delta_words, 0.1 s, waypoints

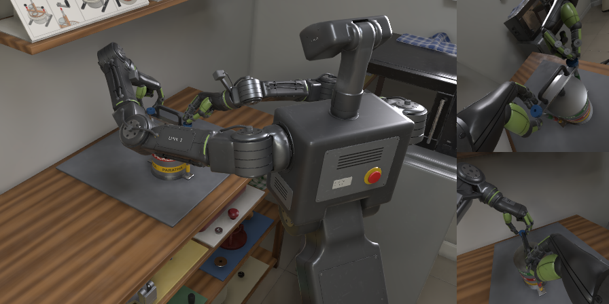R -89 699 1204, -67 70 -25, -35 -1 94, 0, tips 16 41 124, 24 50 125, 6 48 123, -10 42 61, -21 41 55. L -220 717 1293, 0 100 0, -82 0 -58, 29, tips 15 -24 124, 24 -69 125, 6 -67 124, -10 -40 58, -22 -41 53. Base. Camera 933, 3 56 83, 100 -5 0

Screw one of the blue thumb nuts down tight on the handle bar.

R down 8 near 1 ccw 1 tipright 1 open 1t501503499i499498499m499501502r500499499l500500500 L away 1 open 1t500500500i500500500m500498501r500499505l501502503 B500500500
